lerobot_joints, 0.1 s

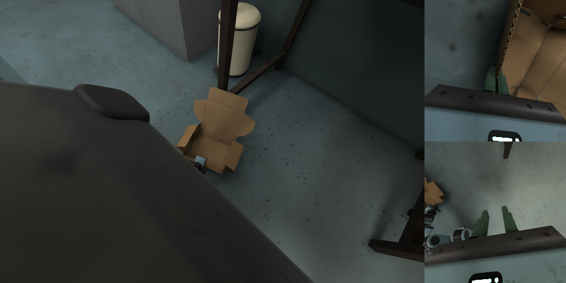R joints 95 116 -28 138 110 -82 33, 392 -423 675, 21 -2 -98, -1 -100 2, 30. L joints 37 9 -20 69 -25 -35 150, 443 257 39, 47 16 -87, 82 29 50, 3. Torso joints 15. Base. Head 44 65. Camera 289 42 873, 31 30 -90, 69 -72 0
{"right_j1.pos": 95.1, "right_j2.pos": 115.9, "right_j3.pos": -28.2, "right_j4.pos": 137.8, "right_j5.pos": 110.2, "right_j6.pos": -81.9, "right_j7.pos": 32.6, "right_grip.pos": 27, "left_j1.pos": 36.8, "left_j2.pos": 9.3, "left_j3.pos": -20.2, "left_j4.pos": 68.8, "left_j5.pos": -25.4, "left_j6.pos": -34.9, "left_j7.pos": 150.4, "left_grip.pos": 2, "t1.pos": 14.8, "forward.pos": 0.0, "left.pos": 0.0, "turn_left.pos": 0.0, "pan.pos": 43.8, "tilt.pos": 64.5}

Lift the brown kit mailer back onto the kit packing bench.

{"right_j1.pos": 95.2, "right_j2.pos": 116.0, "right_j3.pos": -28.3, "right_j4.pos": 137.8, "right_j5.pos": 110.2, "right_j6.pos": -81.8, "right_j7.pos": 32.5, "right_grip.pos": 27, "left_j1.pos": 33.6, "left_j2.pos": 7.0, "left_j3.pos": -16.9, "left_j4.pos": 71.1, "left_j5.pos": -30.8, "left_j6.pos": -33.0, "left_j7.pos": 150.8, "left_grip.pos": 0, "t1.pos": 15.2, "forward.pos": 0.0, "left.pos": 0.0, "turn_left.pos": 0.0, "pan.pos": 43.6, "tilt.pos": 64.5}
